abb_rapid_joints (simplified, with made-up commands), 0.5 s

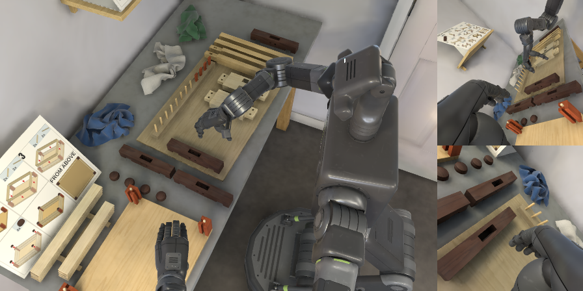R joints 53 35 -56 123 35 -105 62, 424 -130 108, -10 -7 -99, 99 -1 -10, 89, tips 15 -5 125, 21 99 126, 4 99 126, -13 99 122, -27 97 106. L joints 15 91 -8 103 148 -64 -79, 390 334 263, 24 -37 -90, -18 89 -41, 96, tips 15 12 123, 21 -106 124, 4 -106 125, -13 -107 122, -28 -104 102. Torso joints 288. Base. Camera 183 617 1223, 16 -53 -83, -97 -25 -3
T_ROB_R: MoveAbsJ [53.4,34.6,-55.9,123.3,35.0,-105.5,61.9], v10, fine, tool0;
T_ROB_R: g_MoveTo 89.1;
T_ROB_R: Set_thumb [14.8,-5.3,124.5];
T_ROB_R: Set_index [20.8,98.8,125.8];
T_ROB_R: Set_middle [3.9,98.7,125.5];
T_ROB_R: Set_ring [-12.7,99.4,121.8];
T_ROB_R: Set_little [-27.4,97.1,106.0];
T_ROB_L: MoveAbsJ [15.1,91.2,-8.1,103.4,148.0,-63.6,-78.6], v10, fine, tool0;
T_ROB_L: g_MoveTo 96.0;
T_ROB_L: Set_thumb [15.1,12.0,123.1];
T_ROB_L: Set_index [21.1,-105.7,124.2];
T_ROB_L: Set_middle [4.0,-106.2,125.3];
T_ROB_L: Set_ring [-12.5,-106.9,121.5];
T_ROB_L: Set_little [-28.1,-104.4,102.2];
Set_torso [287.8];
Set_base [0.0,0.0,0.0];

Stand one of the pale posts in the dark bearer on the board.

T_ROB_R: MoveAbsJ [65.5,40.7,-68.9,119.6,43.1,-116.1,94.5], v150, fine, tool0;
T_ROB_R: g_MoveTo 89.6;
T_ROB_R: Set_thumb [14.9,-6.0,124.3];
T_ROB_R: Set_middle [4.0,99.1,125.5];
T_ROB_R: Set_ring [-12.7,99.2,121.8];
T_ROB_R: Set_little [-27.6,98.6,105.3];
T_ROB_L: MoveAbsJ [15.1,91.2,-8.1,103.3,148.0,-63.6,-78.7], v10, fine, tool0;
Set_base [0.1,-0.3,0.0];
